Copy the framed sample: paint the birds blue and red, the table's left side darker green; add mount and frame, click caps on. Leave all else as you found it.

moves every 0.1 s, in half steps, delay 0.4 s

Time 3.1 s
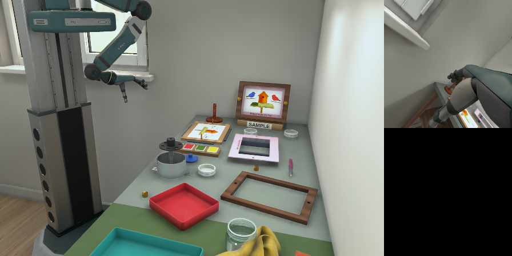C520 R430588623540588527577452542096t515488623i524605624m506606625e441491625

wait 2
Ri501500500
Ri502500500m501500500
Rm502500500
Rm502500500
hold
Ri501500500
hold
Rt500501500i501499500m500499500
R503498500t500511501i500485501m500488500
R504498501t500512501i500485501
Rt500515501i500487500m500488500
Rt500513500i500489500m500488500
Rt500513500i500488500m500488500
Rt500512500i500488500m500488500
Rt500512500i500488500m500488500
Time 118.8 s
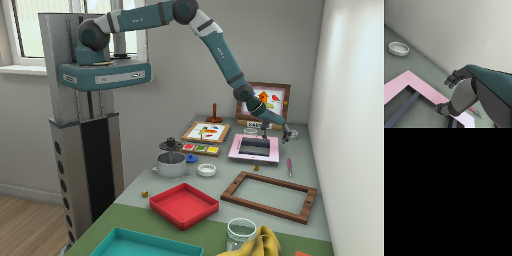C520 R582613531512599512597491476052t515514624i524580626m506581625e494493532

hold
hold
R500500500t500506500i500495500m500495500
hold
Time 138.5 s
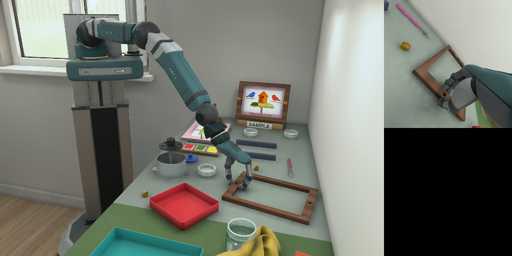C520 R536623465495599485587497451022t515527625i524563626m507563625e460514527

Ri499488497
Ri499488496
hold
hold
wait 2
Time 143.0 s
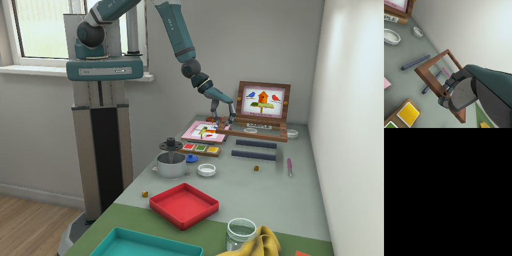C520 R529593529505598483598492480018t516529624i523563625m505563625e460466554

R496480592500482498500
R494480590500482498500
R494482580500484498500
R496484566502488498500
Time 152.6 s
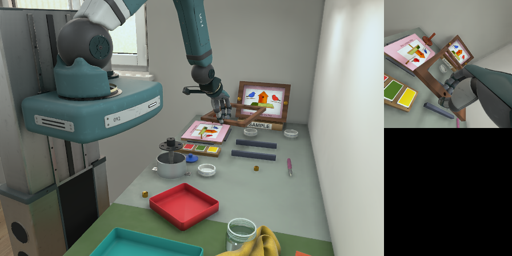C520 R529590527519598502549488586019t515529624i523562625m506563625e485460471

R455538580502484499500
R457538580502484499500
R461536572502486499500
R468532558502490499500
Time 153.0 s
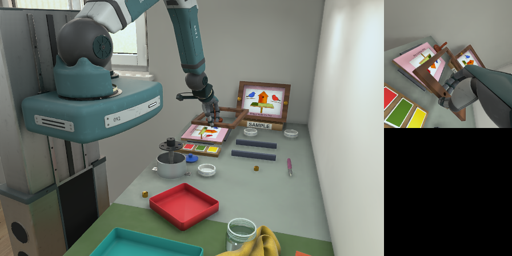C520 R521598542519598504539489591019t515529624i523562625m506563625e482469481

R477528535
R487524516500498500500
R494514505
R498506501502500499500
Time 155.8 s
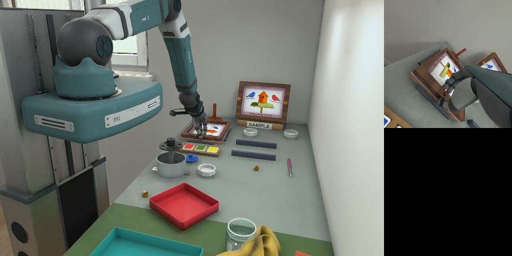C520 R511619562517598505528491595024t515526624i523565625m506565625e479491495

hold
Rt500501500
hold
hold
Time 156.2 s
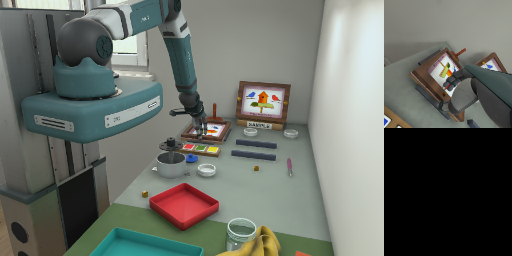C520 R511619562517598505528490595037t515521624i524572625m506573625e479491495

hold
hold
R500498500
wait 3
R500484500
R500466497
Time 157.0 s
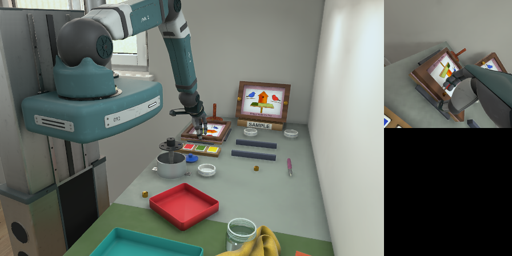C520 R511619562517598505528490595036t515522624i524572625m506573625e479491495

R510452484498504501500
R521452466500510503500
R539470441500516506500
R554492421500522506500
R562504409498526507500
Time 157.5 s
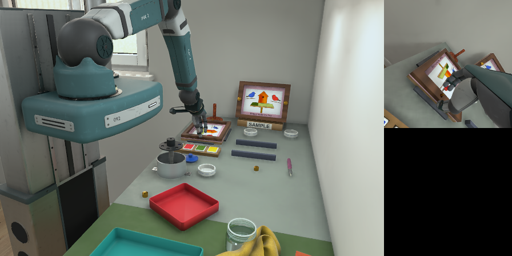C520 R511617562517598505528490595036t515522624i524572625m506573625e478488494

R564506405498526507500
R564506405501528507500
R565506406501528507500
R565506406501528507500
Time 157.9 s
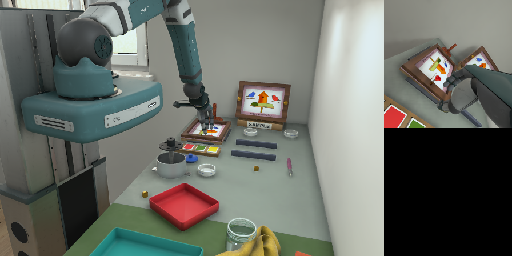C520 R518609551515599503538492592036t515522624i524572625m506573625e482480488

R565506406500528506500
R564506405501530507500
R564506405501530507500
R562506406501530507500
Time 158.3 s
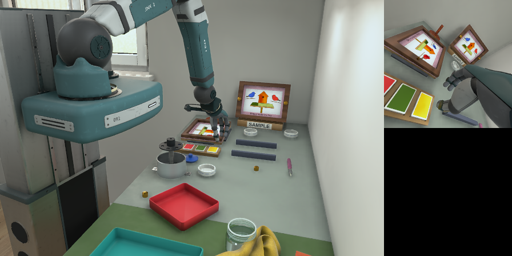C520 R530611532510600501556494583036t515522624i524572625m506573625e491478481

R561504407500528506500
R556504417501526504500
R547504429501522504500
R534504448500516503500
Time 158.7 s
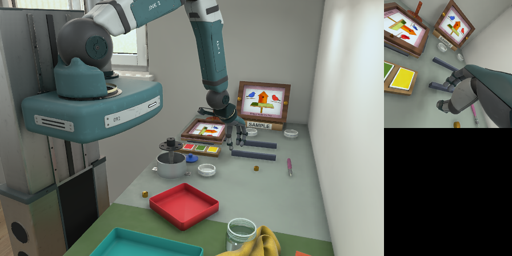C520 R542612513505600500572497569036t515522624i524572625m506573625e500477472

R524502464501510502500
R512500480500506500500
hold
hold
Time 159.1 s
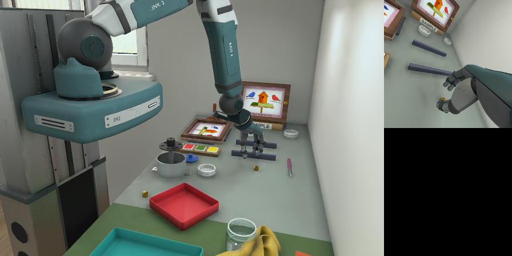C520 R553613497501600500584499554036t515522624i524572625m506573625e506477463

R502500499
hold
hold
hold
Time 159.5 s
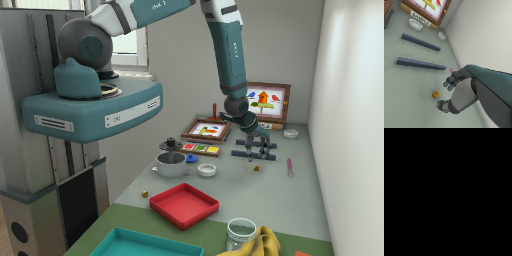C520 R556613492500600500587500550036t515522624i524572625m506573625e508477460

R502512506500498500500
R505524512
R505536512
R504540507
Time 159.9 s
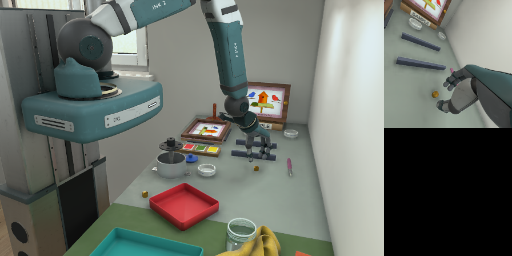C520 R556613492500600500587500550036t515522624i524572625m506573625e508477460

R500538503
R500528500
R500514500
hold
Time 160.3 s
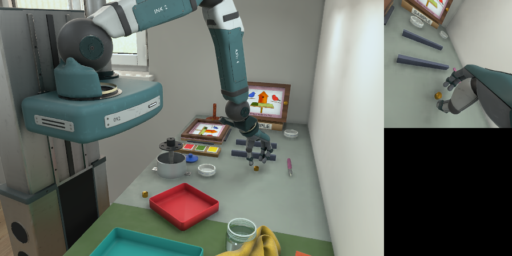C520 R557619494500600500586500551036t515522624i524572625m506573625e509481461

R500500500
Rt500505500i500495500m500495500
hold
Rt500505500i500495500m500495500
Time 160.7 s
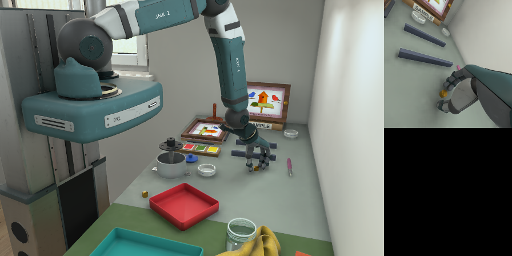C520 R557624494500600500586500551036t515522624i524572625m506573625e511487462

Rt500504500i500495500m500495500
Rt500504500i500495500m500495500
Rt500504500i500495500m500495500
Rt500504500i500495500m500494500
Rt500504500i500495500m500495500
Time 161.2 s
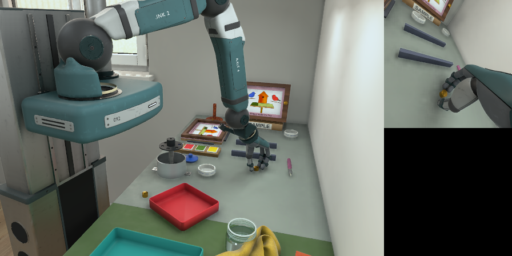C520 R557624494500600500586500551027t515526624i524568625m506568625e511487463

Rt500504500i500495500m500494500
Rt500502500i500498500m500494500
Rt500499500i499500500m500497500
Rt500506499i499497499m500499499
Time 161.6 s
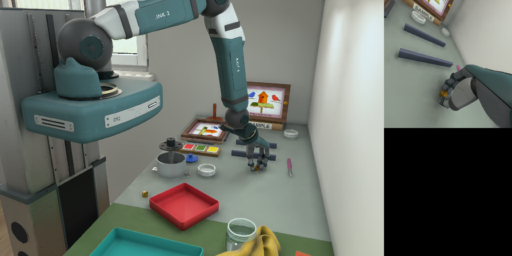C520 R557624494500600500586500551015t515531624i524561626m506561626e511487463

Rt501511497i499495498m500498498
hold
Rt501510497i499494499m500495498
hold
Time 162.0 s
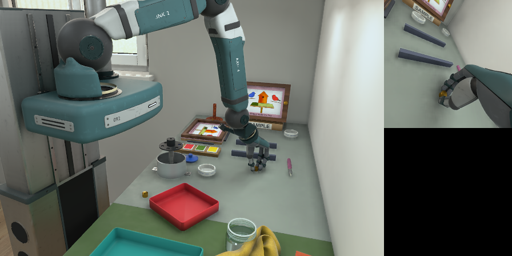C520 R557623494500600500586500551013t515531625i524560626m506557626e511487463

Ri499493498
hold
Rt501510497
Rt501511497
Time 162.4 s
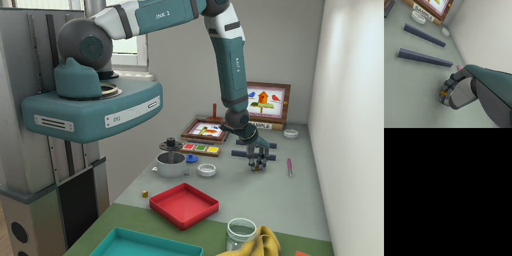C520 R557624494500600500586500551010t515533624i524559626m506558626e511487463

hold
hold
R500486500m499495497
R500470500t502512496
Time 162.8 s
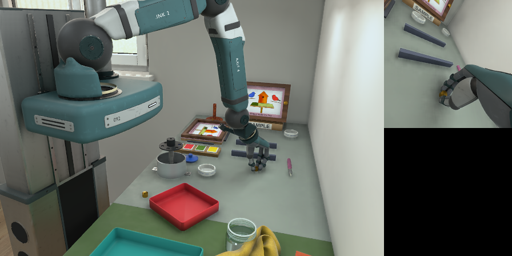C520 R557624494500600500586500551010t515533624i525558626m507557626e511487463

R503450495
R507440484500502500500
R520440462500508500500t502512497i498493498
R531448443500514500500
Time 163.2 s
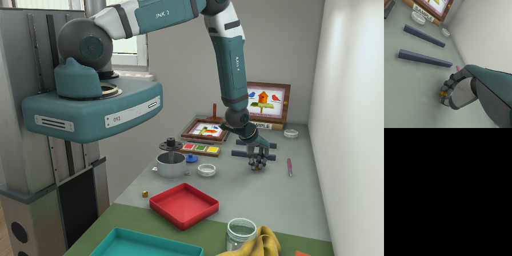C520 R557622494500600500586500551010t514533624i525558626m506557625e511486462

R534458441500514500500
R527468448498512501500i498492497
R519476461498510501500
R515482472
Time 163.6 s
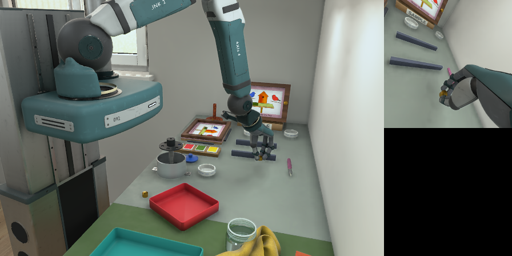C520 R559612491500600500587500549009t515534624i525559626m506556625e509477458

R507492484
R505498493500502500500
R502500499
hold
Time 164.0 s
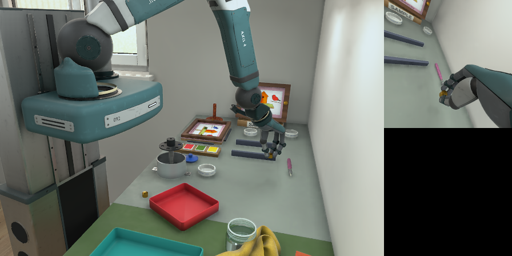C520 R565604480500600500592500540009t515534624i524558626m506556625e509471451

hold
B494500506
B483500517
B470499531
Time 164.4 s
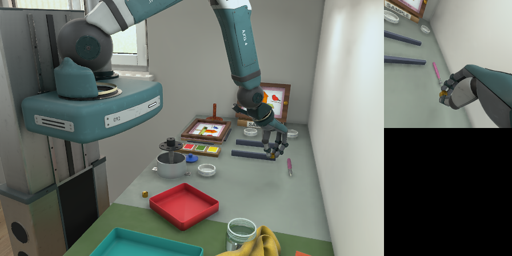C520 R566604479500600500592500539009t515534624i524558626m506556625e509470450

R494496505 B459498544
B448497554
B440497560
R497498499t503513496i498492497m501496499 B435496565
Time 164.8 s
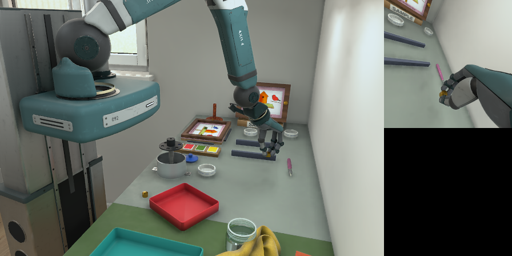C520 R561604484499600500591500542009t515534624i524558626m506556625e506470453

B432496570
B431495571
B433496567
R499500498 B437496563
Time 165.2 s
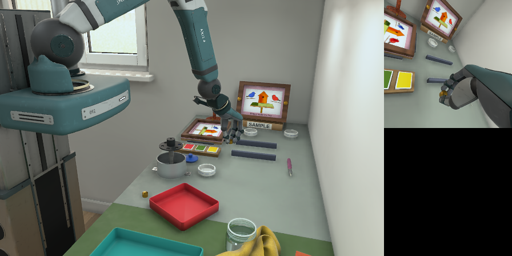C520 R530604513499600500583500555009t515534624i524558626m506556625e483470471

B444497556
B452497549
R502500500 B463498537
B475499524
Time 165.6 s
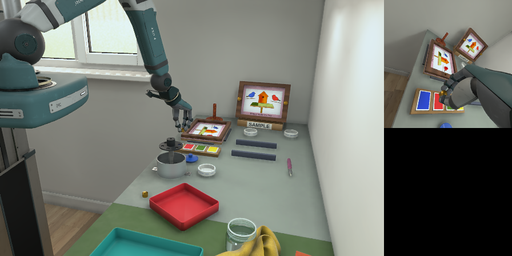C520 R485603542500600500571500571009t515534624i524559626m507557625e447470492

R504500499 B487499511
R506502499
hold
R500500500
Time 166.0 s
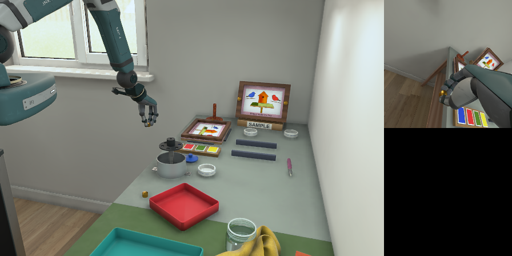C520 R452603556500600500560500580009t515534624i524559626m507557625e419470502

hold
hold
hold
hold
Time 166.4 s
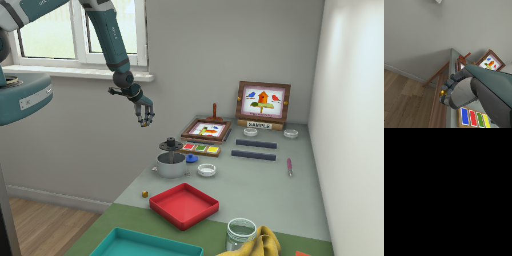C520 R450604556500600500560500580009t515534624i524559626m507557625e415470503

R514500502500502500500 B500500500
R533500503500504500500
R553500503500508500500
R570500504500510500500
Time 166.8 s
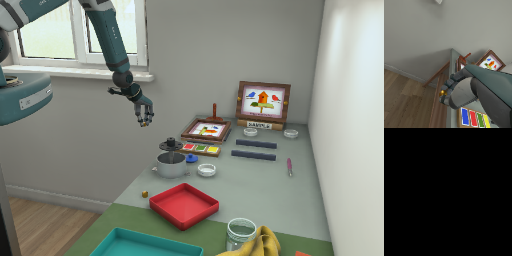C520 R450604556500600500560500580009t515534624i524559626m507557625e415470503

R588498507500512500500
R601498507500514500500
R605500507500514500500
R607500506502512498500
